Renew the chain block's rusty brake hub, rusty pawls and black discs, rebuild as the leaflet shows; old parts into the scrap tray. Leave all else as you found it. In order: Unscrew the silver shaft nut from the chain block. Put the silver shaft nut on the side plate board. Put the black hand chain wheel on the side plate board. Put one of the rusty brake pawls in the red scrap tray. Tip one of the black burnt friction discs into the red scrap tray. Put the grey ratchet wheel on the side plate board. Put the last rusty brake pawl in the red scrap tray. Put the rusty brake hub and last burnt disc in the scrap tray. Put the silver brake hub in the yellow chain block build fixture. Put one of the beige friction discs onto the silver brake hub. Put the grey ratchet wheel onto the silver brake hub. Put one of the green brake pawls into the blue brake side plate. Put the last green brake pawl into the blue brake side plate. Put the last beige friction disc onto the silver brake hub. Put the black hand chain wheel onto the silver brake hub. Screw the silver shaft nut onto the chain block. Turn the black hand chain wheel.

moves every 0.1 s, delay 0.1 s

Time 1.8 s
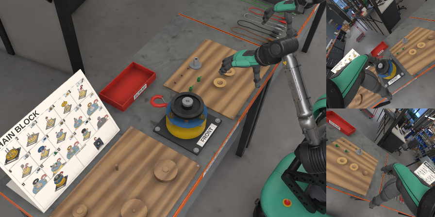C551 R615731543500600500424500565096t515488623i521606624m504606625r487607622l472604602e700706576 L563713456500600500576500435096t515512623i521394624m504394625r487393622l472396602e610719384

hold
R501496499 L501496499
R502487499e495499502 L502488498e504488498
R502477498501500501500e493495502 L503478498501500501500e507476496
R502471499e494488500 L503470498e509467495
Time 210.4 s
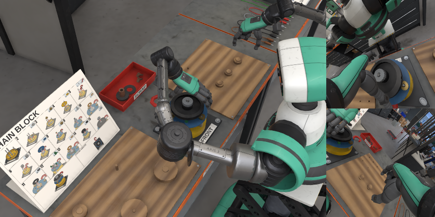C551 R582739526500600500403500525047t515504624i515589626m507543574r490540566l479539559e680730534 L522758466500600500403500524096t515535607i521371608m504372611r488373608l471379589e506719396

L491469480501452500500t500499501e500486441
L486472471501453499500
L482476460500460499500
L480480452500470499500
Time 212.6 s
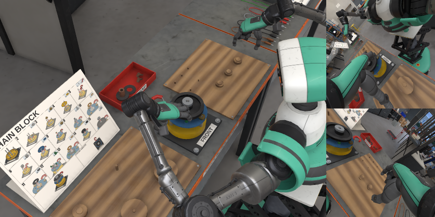C551 R582739525500600500403500525047t515504624i515589626m507543574r490540566l479539559e680730534 L503737418500600500419500441096t515534609i521373610m504372611r488372607l470377586e518720340

done
